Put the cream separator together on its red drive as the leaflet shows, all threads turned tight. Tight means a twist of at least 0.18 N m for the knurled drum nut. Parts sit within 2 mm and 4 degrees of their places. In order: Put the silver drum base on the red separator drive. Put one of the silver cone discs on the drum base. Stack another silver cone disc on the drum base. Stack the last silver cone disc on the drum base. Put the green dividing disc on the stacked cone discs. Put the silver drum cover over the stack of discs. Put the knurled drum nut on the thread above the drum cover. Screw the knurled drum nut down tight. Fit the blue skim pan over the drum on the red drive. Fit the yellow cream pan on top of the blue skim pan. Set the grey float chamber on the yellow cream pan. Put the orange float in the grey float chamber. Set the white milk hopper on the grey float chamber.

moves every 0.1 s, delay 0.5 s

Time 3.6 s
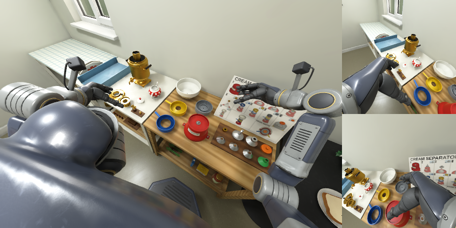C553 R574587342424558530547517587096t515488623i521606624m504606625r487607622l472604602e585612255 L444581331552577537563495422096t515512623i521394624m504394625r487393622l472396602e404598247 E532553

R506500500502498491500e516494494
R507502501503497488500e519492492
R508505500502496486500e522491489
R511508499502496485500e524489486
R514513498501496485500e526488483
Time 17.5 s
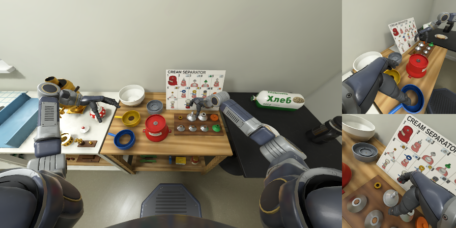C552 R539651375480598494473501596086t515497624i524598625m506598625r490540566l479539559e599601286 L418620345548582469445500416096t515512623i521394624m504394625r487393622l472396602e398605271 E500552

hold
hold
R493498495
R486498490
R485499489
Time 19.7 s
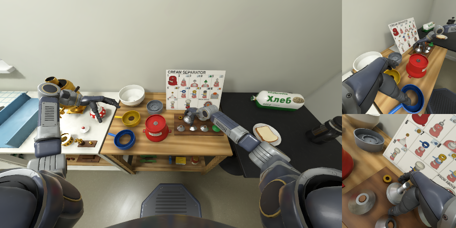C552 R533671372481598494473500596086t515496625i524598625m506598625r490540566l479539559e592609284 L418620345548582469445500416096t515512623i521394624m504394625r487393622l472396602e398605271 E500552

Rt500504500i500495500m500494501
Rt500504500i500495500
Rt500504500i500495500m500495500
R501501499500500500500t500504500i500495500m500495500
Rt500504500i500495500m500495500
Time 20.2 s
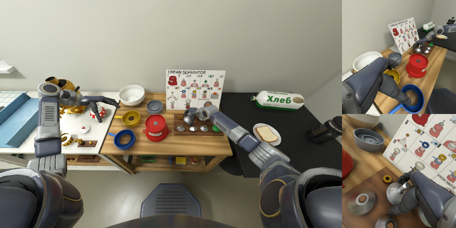C552 R533671372481598495473500596079t515500625i524594625m506595625r490540566l479539559e592609284 L418620345548582469445500416096t515512623i521394624m504394625r487393622l472396602e398605271 E500552

Ri500495500m500495500
R501500498t500498500i500501500m500495500
Rt500498500i500501500m500495500
Rm500495500
Rm500495500
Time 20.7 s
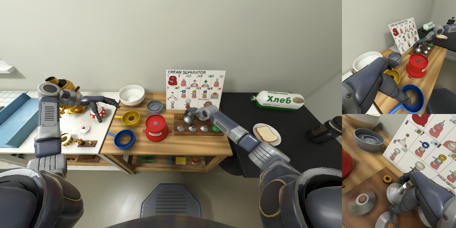C552 R533671372481598495473500596069t515504625i524587625m506591625r490540566l479539559e592609284 L418620345548582469445500416096t515512623i521394624m504394625r487393622l472396602e398605271 E500552

Rt500504500i500497500m500498500
Rt500515500i499492500m500494499r500500498l500500498
Rt501525498i499488499m499489498r500500497
Rt501526497i499488499m499487498l501500497
Rt502526497i499486499m499485498r500500497
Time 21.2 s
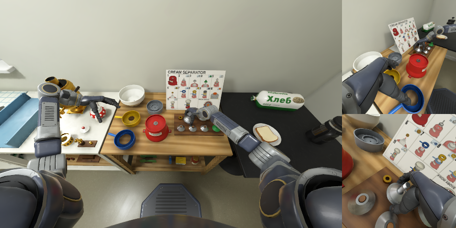C552 R533671372481598495473500596068t515504625i524587625m507587625r490540566l479539559e592609284 L418620345548582469445500416096t515512623i521394624m504394625r487393622l472396602e398605271 E500552

Rt502526497i499485499r500500497l501501497
hold
Rr500500497l500500498
R501498499l500500498
R501489499r500501497l500500498
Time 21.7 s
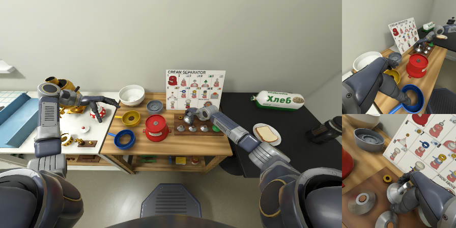C552 R533671372481598495473500596062t515508625i524585625m506585625r490540563l479539557e592609284 L418620345548582469445500416096t515512623i521394624m504394625r487393622l472396602e398605271 E500552

R500476499500499500500
R498463499
R494454497500499501500r499501498l500501499e510485509
R487453494500498500500e508483512
R479457491500497500500e503485513
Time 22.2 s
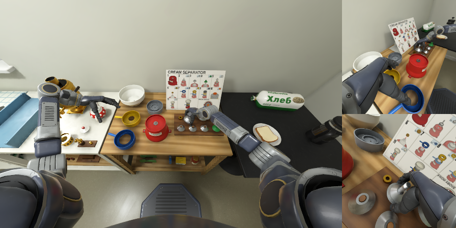C552 R533670371481598495473500596062t515508625i524585625m506585625r490540559l479540553e592609283 L418620345548582469445500416096t515512623i521394624m504394625r487393622l472396602e398605271 E500552

R470465487500494500500e497488515
R463473484500490500500t501526497r500502499l500501499e492490517
R457483483499489500500e487493517
R455491482499489500500e483496517
R454497481500490501500e481498516
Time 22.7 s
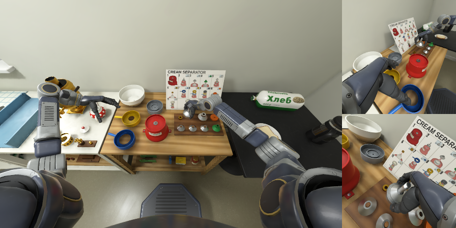C552 R529649370481598494471500596062t515508625i524585625m506585625r490542557l478541552e597603286 L418620345548582469445500416096t515512623i521394624m504394625r487393622l472396602e398605271 E500552

R454499481500491501500e479498515
R455499481500491500500e476498515
R456499481500491500500e475498515
R457499482500491500500e475498514
R462500484500491501500e476497512
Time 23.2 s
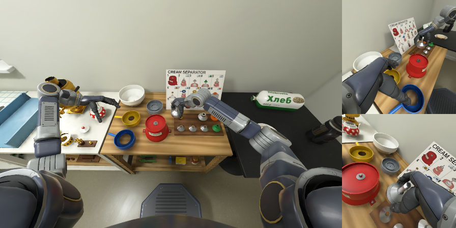C552 R507639361482598490454501589062t515508625i524585625m506585625r490543556l478542551e592598294 L418620345548582469445500416096t515512623i521394624m504394625r487393622l472396602e398605271 E500552

R474505489
R486509493501498500500
R495507496
hold
R502499499500500501500
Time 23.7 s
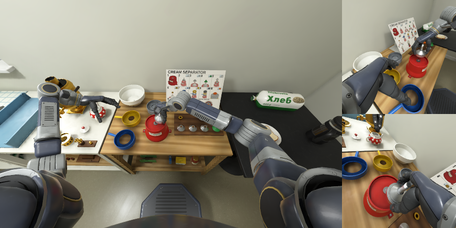C552 R481639351484598487438501578062t515508625i524585625m506585625r490543556l478542551e577597304 L418620344548582469445500416096t515512623i521394624m504394625r487393622l472396602e398605271 E500552

hold
hold
hold
hold
hold
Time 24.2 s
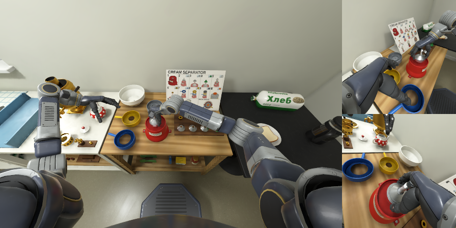C552 R477643349485598487436500577062t515508625i524584625m506585625r490543556l478542551e574598304 L418620345548582469445500416096t515512623i521394624m504394625r487393622l472396602e398605271 E500552

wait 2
R502500500
R502501501
R502503500
R501503499
R501503499
R501503499
R501504499
R502505499
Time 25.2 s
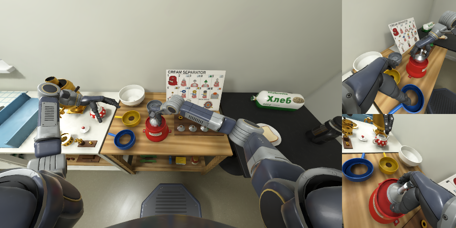C552 R477643349484598487436500577062t515508625i523585625m506585625r490543556l478542551e574599303 L418620345548582469445500416096t515512623i521394624m504394625r487393622l472396602e398605271 E500552

R502505498
R501499499500500500500
hold
hold
R502499498
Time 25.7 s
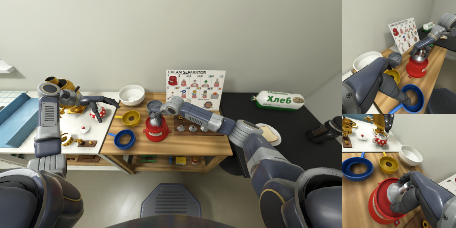C552 R477645350484598487436500577062t515508625i524585625m506585625r490543556l478542551e574600303 L418620345548582469445500416096t515512623i521394624m504394625r487393622l472396602e398605271 E500552

hold
Rt500526497m500485497
hold
R502500497499500499500
R502502496
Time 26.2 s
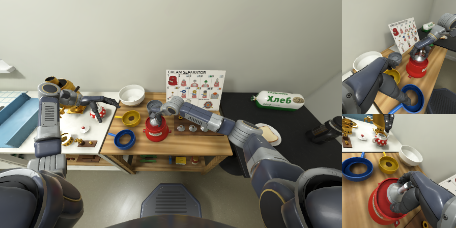C552 R477645350484598487436499577062t515508625i524584625m506584625r490543556l478542551e574600303 L418620345548582469445500416096t515512623i521394624m504394625r487393622l472396602e398605271 E500552

R502503496
R502505496
R502507497
R503508497
R501499499500500500500
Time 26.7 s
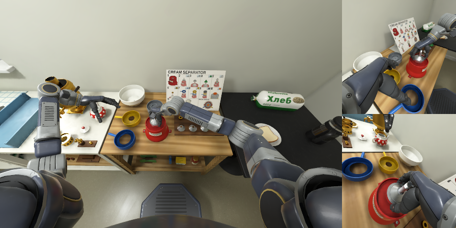C552 R477645350484598487436500577062t514508625i524585625m507585625r490543556l478542551e574600303 L418620344548582469445500416096t515512623i521394624m504394625r487393622l472396602e398605271 E500552

hold
hold
hold
Rt502526497
hold
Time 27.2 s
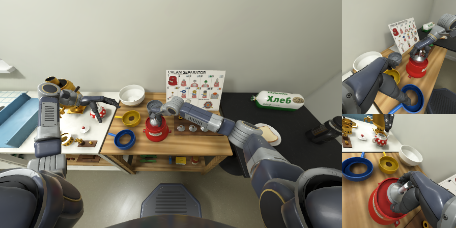C552 R477645350484598488437499577062t514508625i524585625m507585625r490543556l478542551e574600303 L418620345548582469445500416096t515512623i521394624m504394625r487393622l472396602e398605271 E500552

R501499498t502519498i499489499m500489498
R502499497t502515499i499492500m500491499
R502500497500504500500t502511500i499493500m500493499
R502500497500510500500t502509500i499494500m500494499
R502501496500514500500t501507500i500494500
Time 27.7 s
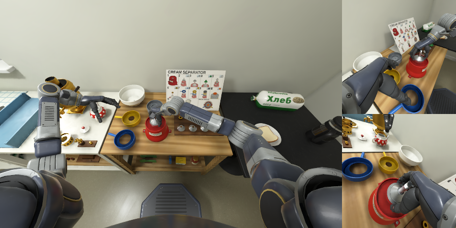C552 R477645350484598487437499577062t514508625i524584625m507585625r490543556l478542551e574600303 L418620345548582469445500416096t515512623i521394624m504394625r487393622l472396602e398605271 E500552

R501501496500516500500t500505500i500495500m500495499
R501501497500517500500r500499501l501500501
R501501497500516500500t500504500i499495500r500499502e492504499
R501501497500516500500m499495500l501499502
R501501497499516500500t500504500i499496500r500499502
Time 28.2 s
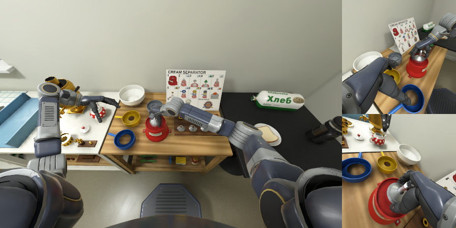C552 R477645349483598489444499583063t515507625i524586625m507586625r490543556l478542551e573602301 L418620344548582469445500416096t515512623i521394624m504394625r487393622l472396602e398605271 E500552

R501500497499516500500l500499502
R501499497500517500500t500503500i500496500r500499502
R501499497501517500500
R501500497500516500500m500496499
R501500497500516500500l501500501e486500503
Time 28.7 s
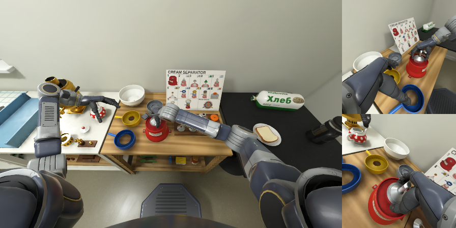C552 R477646349480598495472499596064t515507624i524586625m507586625r490542558l479541552e569606300 L418620344548582469445500416096t515512623i521394624m504394625r487393622l472396602e398605271 E500552

R500500497500517500500m500495499
R500500498500517500500m500495500
R500500498500516500500t502503500
R500500497500510500500
R501501498500498500500
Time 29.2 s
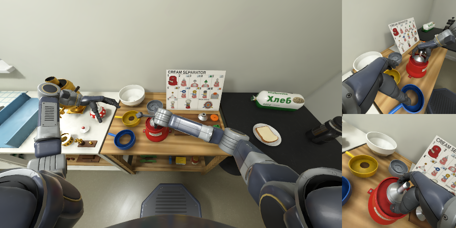C552 R477646349479598501502499600064t514507624i524586625m506586625r490541560l478541554e562608299 L418620344548582469445500416096t515512623i521394624m504394625r487393622l472396602e398605271 E500552

R502501498500491500500
R502501498500491500500
R501501498500494500500
hold
hold
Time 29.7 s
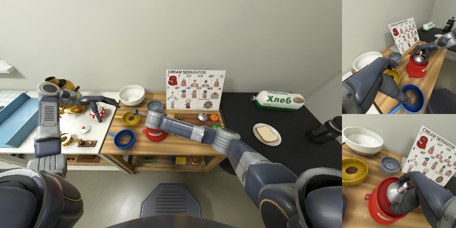C552 R477646349480598506525499597064t515507624i524586625m506586625r490541560l479541555e557608299 L419620344548582469445500416096t515512623i521394624m504394625r487393622l472396602e398605271 E500552

Rt498504500i499496500m500496499
hold
hold
R501500498t499502500i500498500m500498500
Rt501500500i501500500m500500501
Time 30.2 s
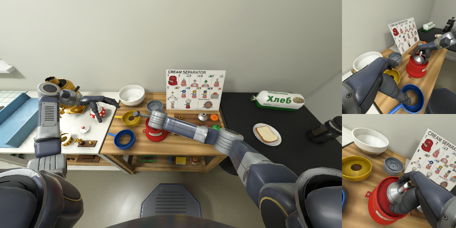C552 R477647349480598504514499599064t517506624i524586625m506585625r490541560l479541555e560608299 L419620344548582469445500416096t515512623i521394624m504394625r487393622l472396602e398605271 E500552

R501499498t501498500i500502500m500501500
Rt500497500i500503500m500503500
Rt500496500i499504500m500504500
Rt499492500i499508500m500509500r500500502l500500501
Rt499492500i499508500m500509500r500499503l500500502
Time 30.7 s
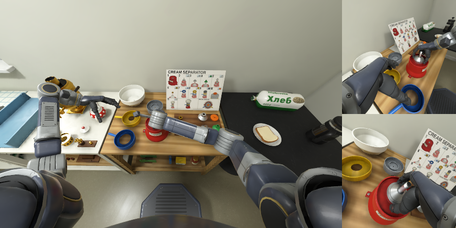C552 R477647349480598504514499599064t516506624i524586625m506586625r490541560l479541555e560608299 L419620344548582469445500416096t515512623i521394624m504394625r487393622l472396602e398605271 E500552

Ri500506500r500498503
Rr500499503l500500502
hold
Rr500500502l500500502
Rr500500502
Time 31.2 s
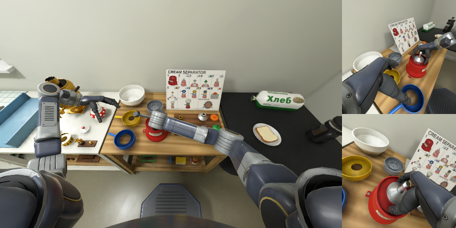C552 R477647349480598504514499599081t516498624i524595626m506595626r490541561l479540555e560608299 L418620345548582469445500416096t515512623i521394624m504394625r487393622l472396602e398605271 E500552

R501495499
R501487499l500499501e500493506
R501482499
R501483500
R500488499
hold
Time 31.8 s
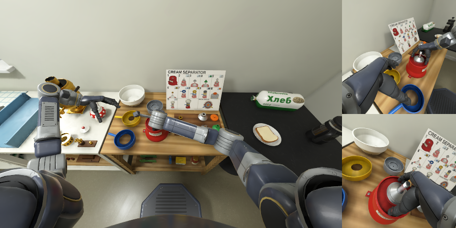C552 R477647349480598504514499599087t516496624i524597626m506597626r490540566l478540558e560608299 L418620345548582469445500416096t515512623i521394624m504394625r487393622l472396602e398605271 E500552

R501498499
hold
hold
R501489499t499509500i500492500m500492500
R503479499500499500500t499513500i500489500m500488500
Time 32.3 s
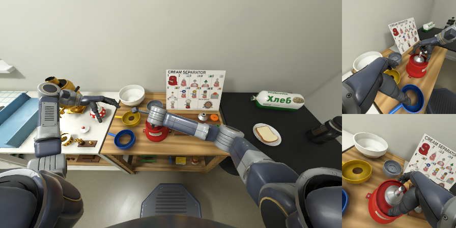C552 R477640349480598504514499599087t516496624i524597626m506597626r490540566l478539559e559606302 L418620345548582469445500416096t515512623i521394624m504394625r487393622l472396602e398605271 E500552

R512474499501499499500i500489500m500489500
R523478499504499497500t500511500i500489500m500488500e517494502
R535499499508498495500t500503500i500499500m500498500l501500500e529503493
R543521499511497493500t501516499i499493500m500492499r500501498l501500499e537514480
R545532498512497492500t500503500i500495500m500496500r500501500l501500500e538518472
R544534498511497492500t500503500i500495500e537515469
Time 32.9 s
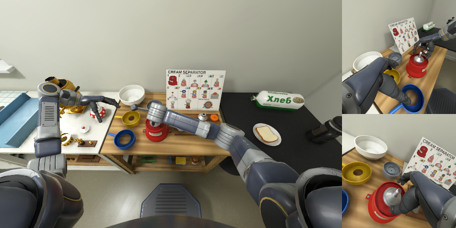C552 R479633349481598504513498599066t515507624i524587626m506587626r490540566l478539559e561604303 L419620345548582469445500416096t515512623i521394624m504394625r487393622l472396602e398605271 E500552

R543534499510497493500t500506499i500496499m500496499e536512467
R542534499510498493500t500499500i500499500m500499500r500500501e533508468
R537532498509498494500e527505473
R529529498507498495500i500501500e520502479
R518524499504499497500m500501500e510502487
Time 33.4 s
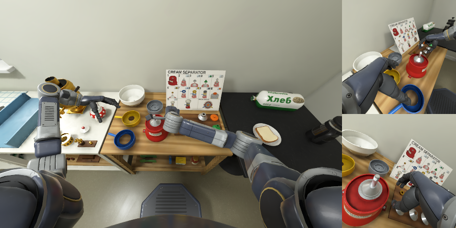C552 R499640350491597520507480598046t515518624i524579626m506578625r490540565l479540559e575608296 L418620345548582469445500416096t515512623i521394624m504394625r487393622l472396602e398605271 E500552

R508518499e502502494
R502510499
hold
hold
hold
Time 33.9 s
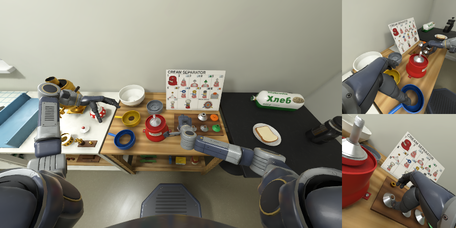C552 R518659350500593536500464593046t515516624i524577625m506577625r490540566l479539559e592613279 L418620345548582469445500416096t515512623i521394624m504394625r487393622l472396602e398605271 E500552

R501507499
R500514500
R500516500500500501500
R500513499
R501508499
hold
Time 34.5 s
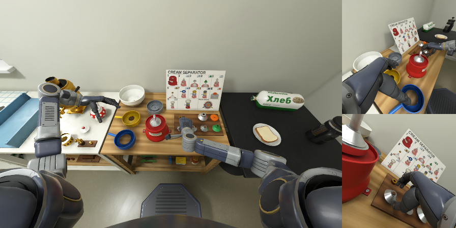C552 R519661350501593536500464593047t515516624i524578625m506578625r490540566l479539559e592613278 L418620345548582469445500416096t515512623i521394624m504394625r487393622l472396602e398605271 E500552

hold
hold
hold
R501500499501500500500t500504500i500496500m500496500
Rt500505500m500495500
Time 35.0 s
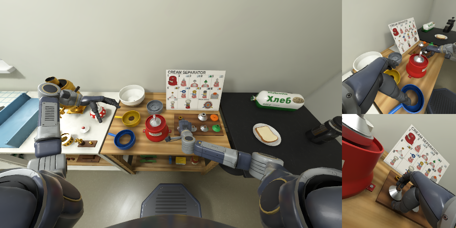C552 R518668351500593536500464593047t515516624i524578625m506578625r490540566l479539559e590615277 L418620345548582469445500416096t515512623i521394624m504394625r487393622l472396602e398605271 E500552

R501500500501500499500t500505500i500496500m500495500
R501500500t500501500i500501500m500499500
Rt500502500i500499500r500500498l500500499
Rr500500497l500500498
Rt500504500i500497500m500498500
Rt500504499m500497499r500500497l500500498
